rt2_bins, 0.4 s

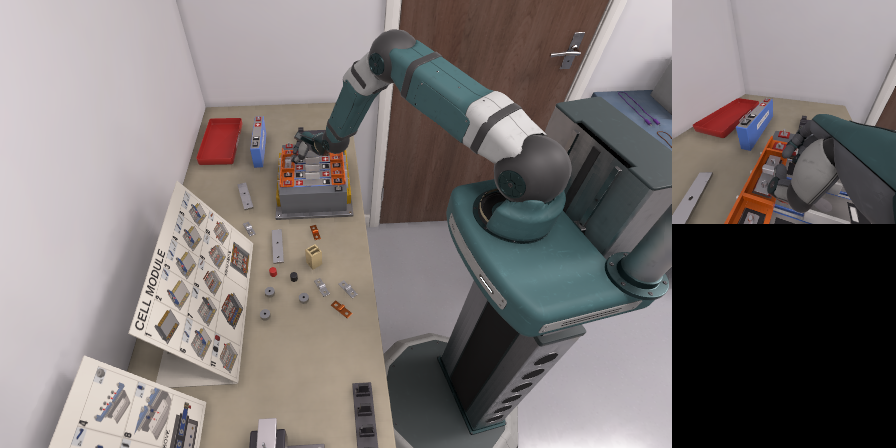R 381 -625 112, 61 -17 -77, -27 -96 0, 5, tips 18 33 106, 18 61 107, 7 43 74. Base. Camera 495 425 936, -16 -65 -74, -97 25 -1

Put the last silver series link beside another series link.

0 139 124 121 127 127 129 243 128 128 128 128 128 128 128 128 128 128 128 128
